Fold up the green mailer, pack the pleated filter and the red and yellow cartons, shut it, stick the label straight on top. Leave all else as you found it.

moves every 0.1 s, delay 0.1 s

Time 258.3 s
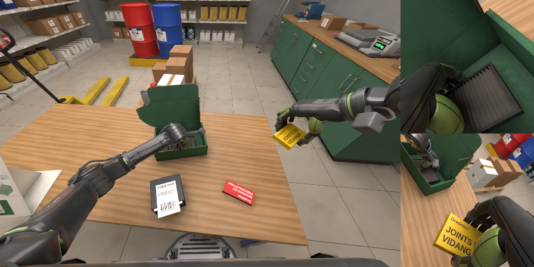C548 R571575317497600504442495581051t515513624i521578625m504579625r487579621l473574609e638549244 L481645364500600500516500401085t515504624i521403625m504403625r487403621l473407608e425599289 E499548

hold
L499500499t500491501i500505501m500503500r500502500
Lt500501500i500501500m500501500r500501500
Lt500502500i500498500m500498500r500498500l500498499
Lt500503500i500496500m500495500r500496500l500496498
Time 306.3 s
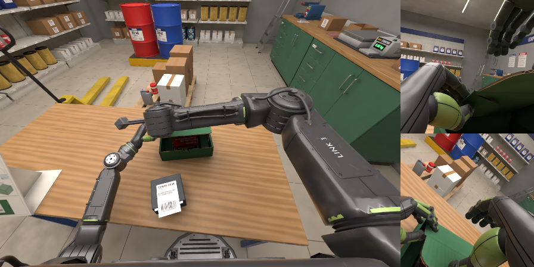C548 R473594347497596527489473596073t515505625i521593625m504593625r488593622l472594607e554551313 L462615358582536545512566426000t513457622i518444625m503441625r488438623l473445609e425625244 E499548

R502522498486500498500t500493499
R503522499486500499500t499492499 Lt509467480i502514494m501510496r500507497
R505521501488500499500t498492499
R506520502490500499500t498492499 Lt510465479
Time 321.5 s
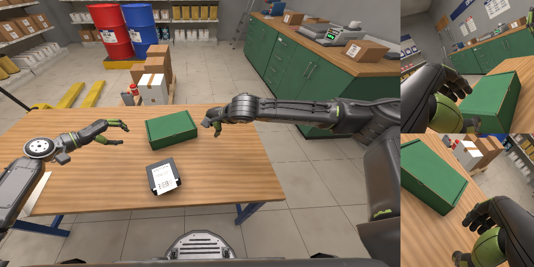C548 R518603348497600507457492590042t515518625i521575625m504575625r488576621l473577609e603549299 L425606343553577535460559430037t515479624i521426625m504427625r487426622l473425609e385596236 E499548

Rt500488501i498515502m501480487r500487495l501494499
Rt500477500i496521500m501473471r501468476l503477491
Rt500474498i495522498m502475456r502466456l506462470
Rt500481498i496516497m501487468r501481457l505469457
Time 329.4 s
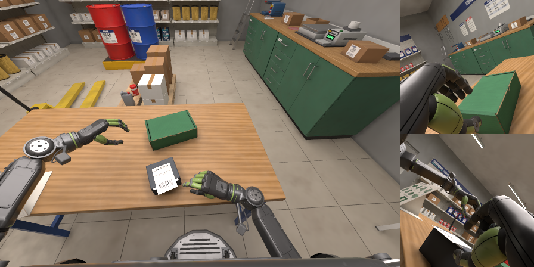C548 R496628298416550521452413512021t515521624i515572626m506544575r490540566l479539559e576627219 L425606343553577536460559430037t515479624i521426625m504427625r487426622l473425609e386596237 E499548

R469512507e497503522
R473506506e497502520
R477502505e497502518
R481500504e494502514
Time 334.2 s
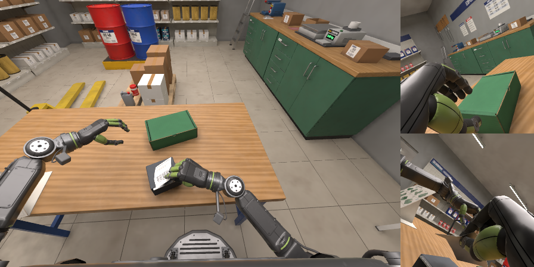C548 R478613302416550521452413512000t514543623i517550625m506545563r490543556l478542551e580627239 L425606343553577536460559430037t515479624i521426625m504427625r487426622l473425609e386596237 E499548

R502473498
R501489499
hold
hold
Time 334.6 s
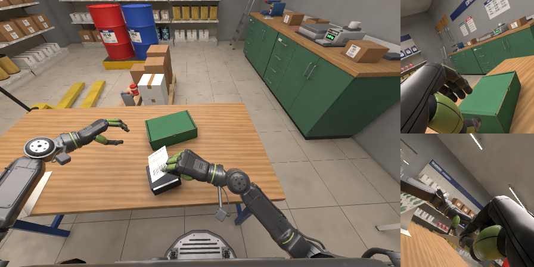C548 R478601302416550521452413512000t514543623i517550625m506545563r490543556l478542551e581626244 L425606343553577536460559430037t515479624i521426625m504427625r487426622l473425609e386596237 E499548

hold
B507501501
B520503503
B534505505
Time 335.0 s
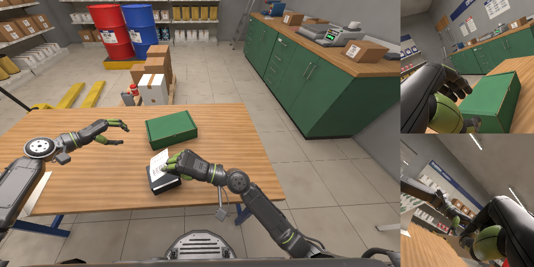C548 R478601302416550521452413512000t514543623i517550625m506545563r490543556l478542551e581626245 L425606343553577536460559430037t515479624i521426625m504427625r487426622l473425609e385596238 E499548

Rt510533481 B544507506
B550507507
B550507507
B545507507
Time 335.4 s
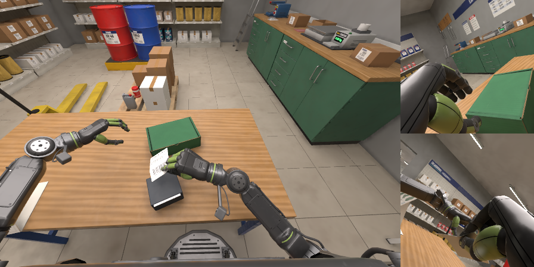C548 R478601303416550521452413512000t514543623i517550625m506545563r490543556l478542551e581626245 L425606344553577536460559430037t515479624i521426625m504427625r487426622l473425609e386596237 E499548

B536506506
B525504504
B511502501
hold
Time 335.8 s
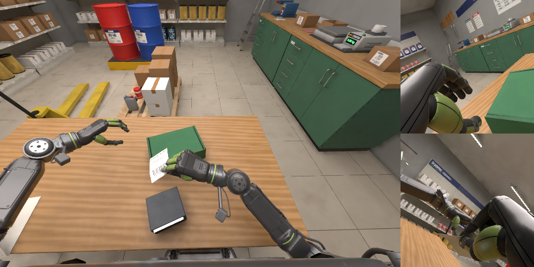C549 R478601301416550521452413512000t514543623i517550625m506545563r490543556l478542551e581626243 L425606342553577535460559430037t515479624i521426625m504427625r487426622l473425609e386596235 E499548

hold
Rt511533481
hold
hold
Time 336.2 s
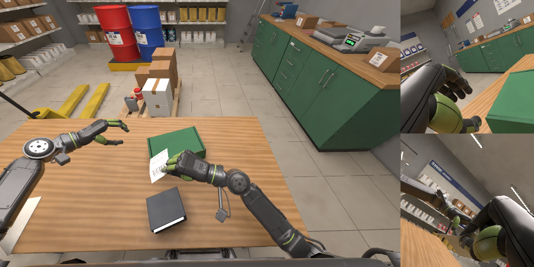C548 R478601301416549521452413512000t514543623i517550625m506545563r490543556l478542551e581626245 L425605343553577536460560430037t515479624i521426625m504427625r487426622l473425609e385596237 E499548

hold
hold
hold
R502496514493502501500 L504499496498503506500t500497500i500504500m500503500r500503500l500503500
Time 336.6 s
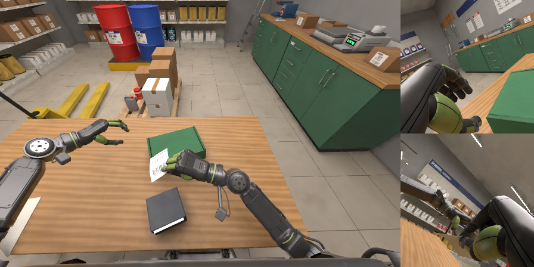C548 R478601302416550521452413512000t514543623i517550625m506545563r490543556l478542551e581626244 L425606343553577536460559430037t515479624i521426625m504427625r487426622l473425609e386596237 E499548

R503494531485503502500 L505501494495506512500t500493499i500503500m500502500
R503494539482504502500 L505501494494507515500t500498500i501503500m500502500
R503494539481504502500 L506502494494507515500t501492498i500504499m500503499
R504493537481504502500 L507502493494507515500t500502500i501500500m500501500
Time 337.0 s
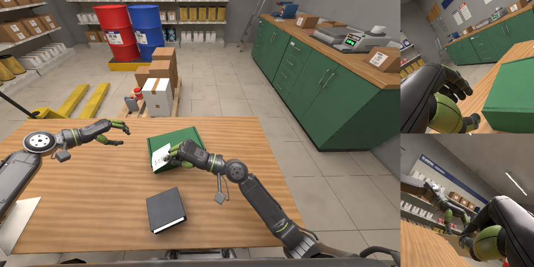C548 R478600311415551516454415526000t514543623i517550625m506545563r490543556l478542551e578626251 L426607341545584529450551430031t515475624i521429625m504429625r487429622l473427609e382590240 E499548

R504493535482505502500e492494525 L506501493494507515500t500494499i500503499m500502499
R504494536483505502500t512533481e497491528 L506500493494507515500t499504502i500499501m500499501
R504495537483505502500e496490527 L506501493494507514500t500503501
R504500538482504502500e499487528 L506502493494507514500i500498501
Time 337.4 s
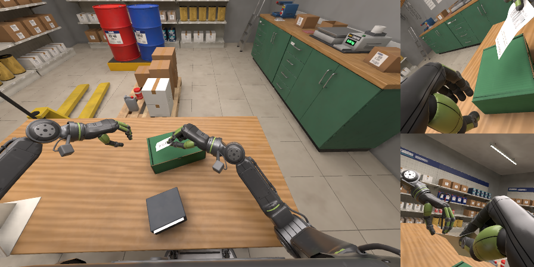C548 R479597327414551507459424551000t514543623i517550625m506545563r490543556l478542551e575623262 L428608338527595517433531432025t515472623i521432625m504431625r487429622l473428609e379583245 E499548

R503507540482504502500e499486527 L506502493495506514500t500502500
R504518541483504502500e500486525 L505500495497504509500
R503525539485504502500e499487522
R503518524491503501500 L501499499
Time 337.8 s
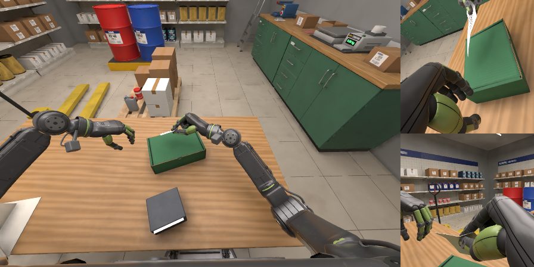C548 R480601346413548497466442574000t514543623i517550625m506545563r490543556l478542551e574617273 L429610335508599507423510438031t515476624i521430626m504430626r487429622l473428609e379581250 E499548

R502505507
hold
L501498498
R501500498501501500500
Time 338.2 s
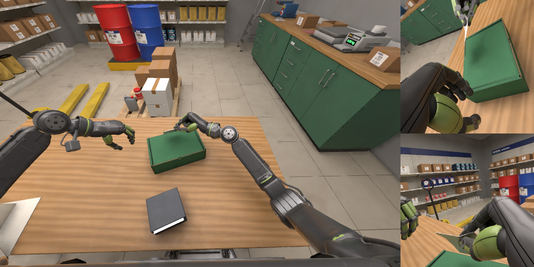C548 R481605352412547496468448579000t514543623i517550625m506545563r490543556l478542551e574616277 L429610335508600506422510438031t515476624i521430626m504430626r487429622l473428609e379581250 E499548

R501503493508502501500
R502507488514503502500
R502509490510503502500
R501509496
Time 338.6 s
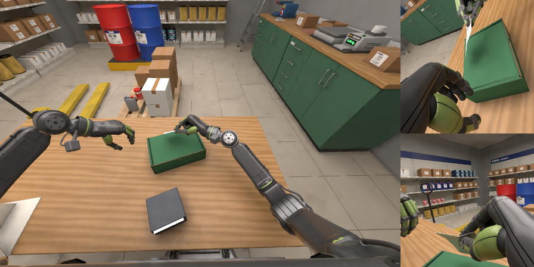C548 R481607350411546503471439574000t514543623i517550625m506545563r490543556l478542551e573618272 L429610335508600506422510438031t515476624i521430626m504430626r487429622l473428609e379581250 E499548

R501510499501500500500
R501512499e501501499
R501512498501500501500t513533481e502501499
R502511497502500501500e500502496
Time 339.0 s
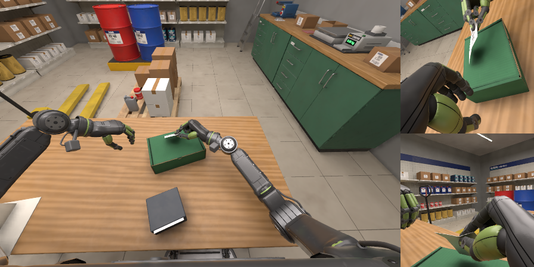C548 R481612349411546506472437572000t514543623i517550625m506545563r490543556l478542551e573620269 L429610335508599506422510438031t515476624i521430626m504430626r487429622l473428609e379581251 E499548

R502511495503500501500e495504492
R503510493504500502500
R503510493505500502500
R503510494505499502500
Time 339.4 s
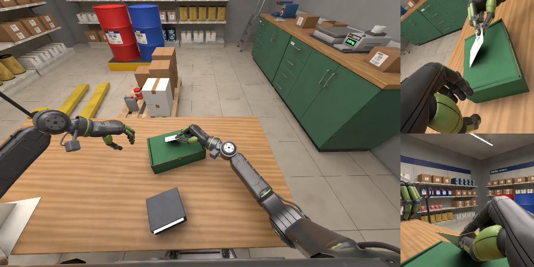C548 R482617348410544508473433570000t515542623i517550625m506545563r490543556l478542551e571622266 L429610335508599506422510438031t515476624i521430626m504430626r487429622l473428609e379581250 E499548

R503510494505499502500
R503510494504500502500
R502506496
R501501498501500500500
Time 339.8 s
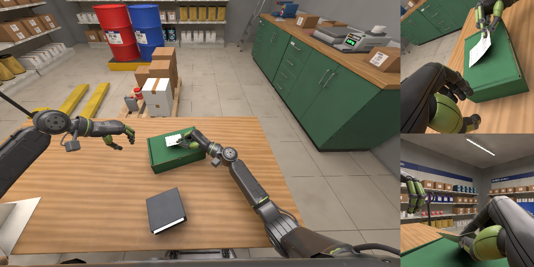C548 R483622346409541510474428565000t515542623i517550625m506545563r490543556l478542551e567625260 L429610335508599506422510438031t515476624i521430626m504430626r487429622l473428609e379581251 E499548

hold
hold
L518503511499500501500
L536506524499500502500
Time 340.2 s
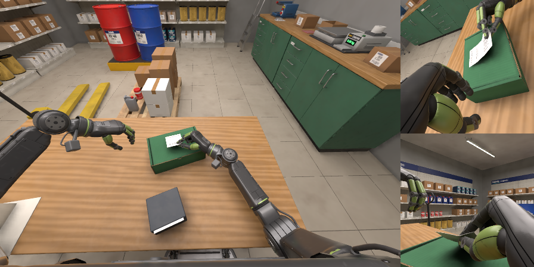C548 R483623345409541511475427564000t515542623i517550625m506545563r490543556l478542551e566625260 L429610335508599506422510438031t515476624i521430626m504430626r487429622l473428609e379581251 E499548

L544507529498500502500
L543507529498500503500
L542507528499501503500
L541507527499501502500
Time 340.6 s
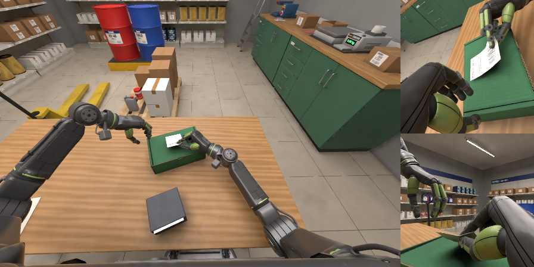C548 R483623345409541511475428564000t515542623i517550625m506545563r490543556l478542551e566625260 L445614346505600503422505438031t515476624i521430626m504430626r487429622l473428609e391589267 E499548

L541508527499500502500
L541508526499500502500
L538511521500500502500
L531515514500500502500
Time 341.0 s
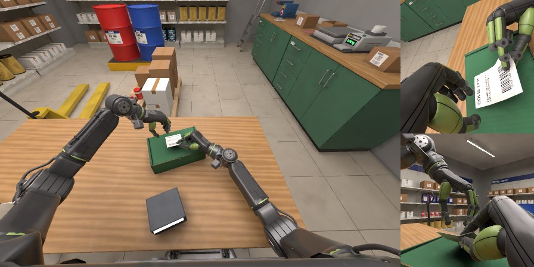C548 R483623345409541511475428564000t515542623i517550625m506545563r490543556l478542551e566625260 L463618359501600500421501438031t515476624i521430626m504430626r487429622l473428609e406591283 E499548

L519518502
L509519492
L503517490
L501512494
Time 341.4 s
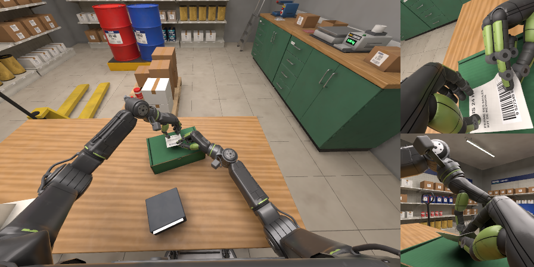C548 R483623345409541511475428564000t515542623i517550625m506545563r490543556l478542551e566625259 L471625361499600500421499438031t515476624i521430626m504430626r487429622l473428609e412594286 E499548

L501506497
hold
hold
Lm500499500
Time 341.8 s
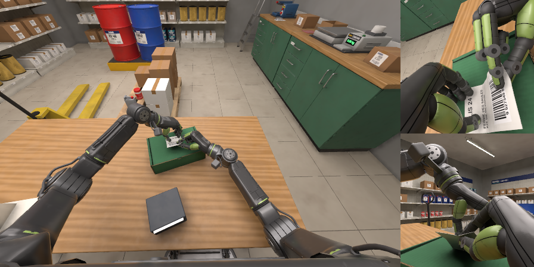C548 R483623345409541511475428564000t515542623i517550625m506545563r490543556l478542551e566625260 L472628360500600501421500438031t515477624i521431626m504431625r487429622l473428609e412596285 E499548

L500502498i500499500
L500504498
L500506498
L500508498
hold
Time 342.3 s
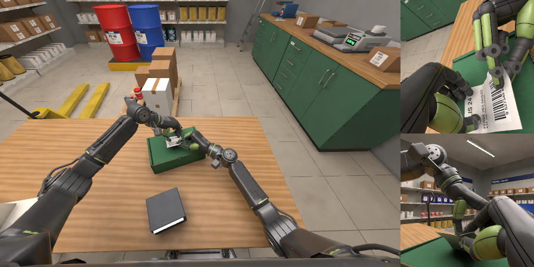C548 R483623345409541511475428564000t515542623i517550625m506545563r490543556l478542551e566625260 L472629360500600501421501438031t515476624i521431625m504431625r487429622l473428609e412596285 E499548

Li500498500m500498501
Lt500499500
L500508498
hold
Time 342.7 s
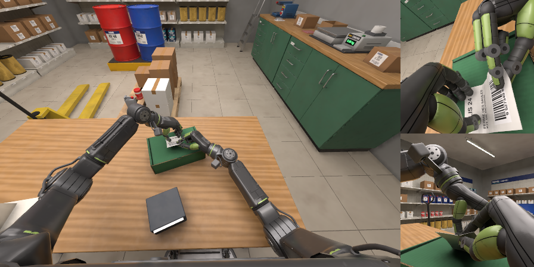C548 R483623346409541511475428564000t515542623i517550625m506545563r490543556l478542551e566625260 L472629360500600501421501438031t515477624i521430625m504431625r487429622l473428609e412596285 E499548

Rt510526487i506472484
Rt504509497i502490496 L500509498
Rt500499500i500501500 Li500498501m500497502
Rt500497500i499503500
Rt500495500i499505500
Rt501487500i498513499m500501503r500498504l500498504
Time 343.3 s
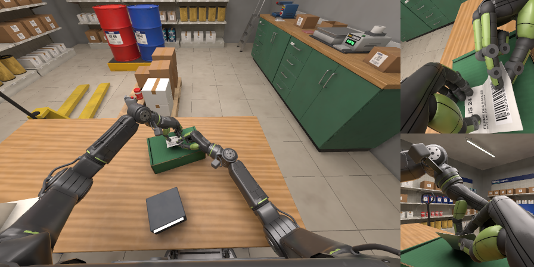C548 R483623346409541511475427564000t514540624i517553625m506545563r490543556l478542551e566625261 L472629361500600501421501438031t515477624i521431625m504431625r487429622l473428609e413596285 E499548

Rt501486500i499512500m500499504l500499503 Lt500498501m500496502
Rt501487500i499508500m500499508r500498507l501498506
Rt502492500m500499504r500500504
Rr500500504l500500503 Lt500498500m500496502
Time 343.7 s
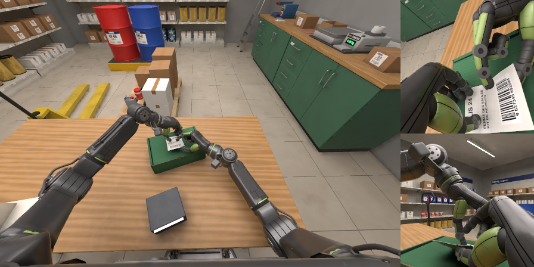C548 R483623346409541511475427564013t514526624i516564625m506544567r490541560l478540555e566625261 L472629361500600501421501438031t515477625i521430626m504431625r487429622l473428609e413596285 E499548

Rm500500502r500500502l500500502
Rt503500500r500500502l500500502 Lm500495501
Rt503501500
Rt503502501m500500502r500499501
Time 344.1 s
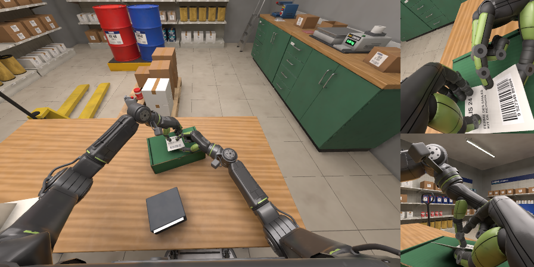C548 R483623346409541511475427564016t514523624i515565625m506544571r490541565l478539559e566625261 L472629361500600501421501438031t515477625i521430626m504431625r487429622l473428609e413596285 E499548

R501499499499500500500t503503501m500500502r500499501 Lt499498499m499496502
R501498499494500498500t503503501m500500502
R501498498489500496500t502503500m500500502
R501497498488500496500t502502500 Li500498500
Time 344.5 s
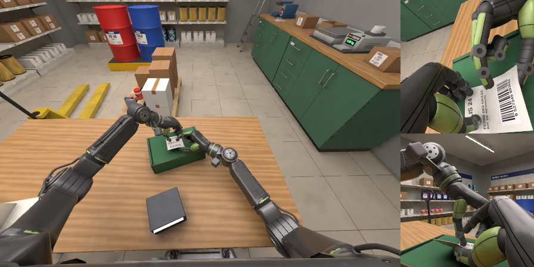C548 R483623346410543508473432568012t515526625i515565625m507543573r490540566l478539559e568625261 L472629361500600501421501438032t515477624i521430625m504430625r487429622l473428609e413596285 E499548

R501497499488500496500t500502500
R501498500492500497500t499502500e518491512 Lt500497499
hold
Rt499501500 Lt500496500
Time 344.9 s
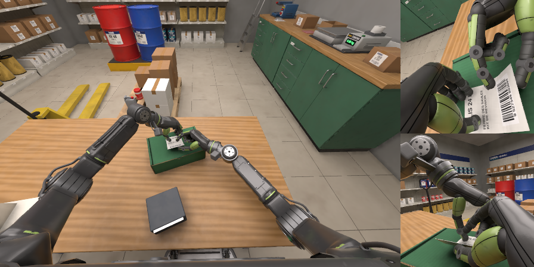C548 R483622345412548502471443577010t516529625i515565625m507543574r490540566l478539559e576621267 L472629361500600501421501438032t515477624i521430625m504430625r487429622l473428609e412596285 E499548

Rt499500500 Lt500498500m500497501
Lt501496500i500502500m500500501
Lt501493499i500504500m500502500
R500500500 Lt501494499
R499500500 Lm500501500
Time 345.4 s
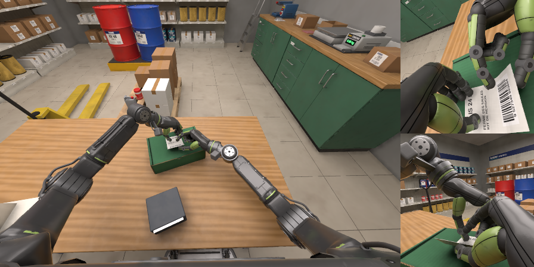C548 R483622345412548502470443577010t515529625i515565625m507543574r490540566l478539559e577621267 L472629361500600501421501438028t515474624i521431625m504431625r487429622l473428609e412596285 E499548

R499500500 Lt500499500i500501500
L497510496t500502501m500498501
Lt499503501
Li500499500
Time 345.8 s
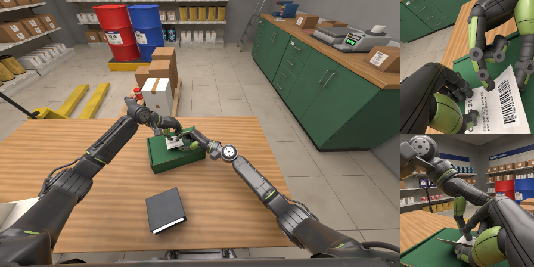C548 R482622345412548502470443577010t515529625i515565625m507543574r490540566l478539559e576621267 L472629361501600502421502438022t516470623i521432625m504432625r487429622l473428609e412596285 E499548

R505492493503500501500 L497508496t499505501
R513480480508500503500 L496505496
R525476474510500504500 L495504495
R536480476509500503500 L496504496
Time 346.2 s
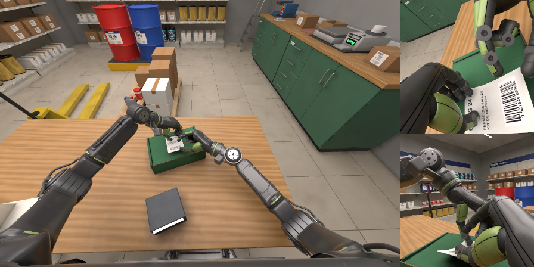C548 R485618341411546504472439574010t515529625i515565625m507543574r490540566l478539559e579621263 L472629360501600501421502438025t515471624i521430625m504431625r487429622l473428609e412596284 E499548

R542485483508500501500 L497497498
R545487490508499499500 L497485501498500501500
R546487497507498494500 L498475500t500503500i500499500m501500500
R546487504505498489500 L502472494t500502500m500499500
